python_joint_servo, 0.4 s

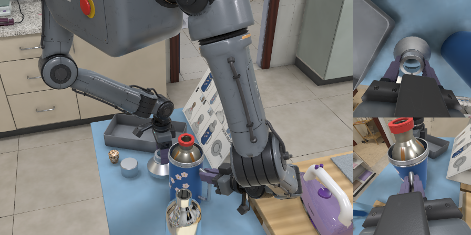R joints -4 28 -31 62 -66 15 -31, 202 -109 168, -8 90 -42, 100 9 0, 13. L joints -22 -2 -19 80 16 -59 -22, 221 129 83, 0 0 -100, -43 -90 0, 57. Torso joints 780. Base. Camera -444 -719 1030, 53 61 -59, 75 -66 -1
right.servo_j([-0.064, 0.486, -0.546, 1.085, -1.151, 0.263, -0.537])
right.gripper.move(0.013)
left.servo_j([-0.381, -0.027, -0.335, 1.404, 0.279, -1.032, -0.380])
left.gripper.move(0.057)
torso.move(0.780)
base.move(0.000, 0.000, 0.000)

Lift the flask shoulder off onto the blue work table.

right.servo_j([-0.063, 0.485, -0.547, 1.083, -1.152, 0.264, -0.537])
right.gripper.move(0.000)
left.servo_j([-0.352, -0.042, -0.318, 1.323, 0.256, -0.983, -0.369])
left.gripper.move(0.043)
